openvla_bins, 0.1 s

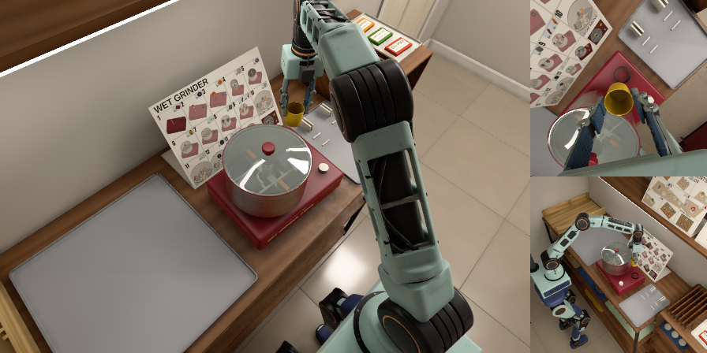R 85 -196 907, -4 56 83, 98 -13 13, 50. Base. Camera 926, 4 -54 -84

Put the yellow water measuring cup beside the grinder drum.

130 136 146 128 128 128 72 128 128 128
